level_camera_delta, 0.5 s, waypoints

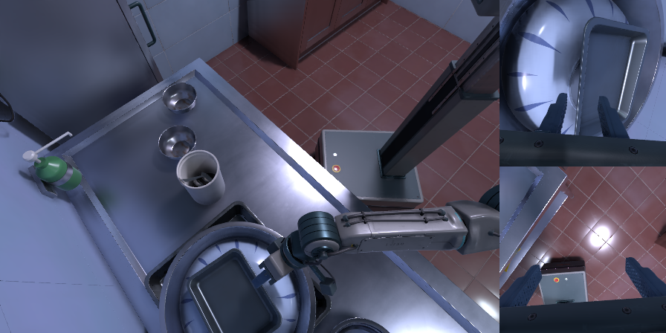R -92 547 948, 0 100 0, 7 0 100, 110. L 5 682 34, -49 81 -32, -68 -58 -45, 40. Camera 847, -4 90 43, 100 4 0

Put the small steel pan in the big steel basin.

R500500500500500500500 L535417523508501487520
